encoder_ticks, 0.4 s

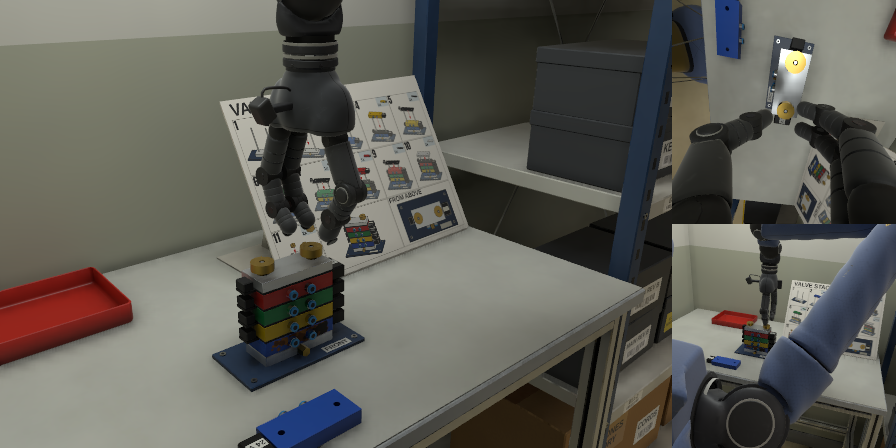R joints 146 34 -121 116 -75 41 168, 627 -178 164, 0 0 -100, 100 -5 0, 30, tips 0 -26 176, 15 26 177, -15 26 177. Torso joints 413. Base. Camera 152 331 427, 61 -71 -36, -76 -65 0
3709,2440,676,3367,1192,2519,3954,30,0,-26,176,15,26,177,-15,26,177,413,0,0,2048

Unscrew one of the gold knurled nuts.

3694,2445,669,3387,1215,2494,3975,31,0,-27,177,15,26,178,-15,26,178,413,0,0,2048
